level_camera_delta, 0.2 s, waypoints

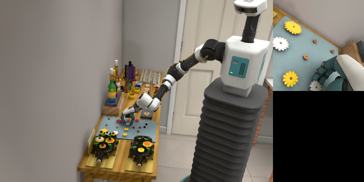R -23 961 1436, 0 100 0, -95 0 32, 24, tips 15 27 124, 24 66 125, 6 67 125, -10 40 63, -21 39 57. Base. Camera 977, 2 45 89, 100 -4 0

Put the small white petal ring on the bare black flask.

R500494500500500500485t500505499i499496499m500497499r500500498l500500498 B500500500
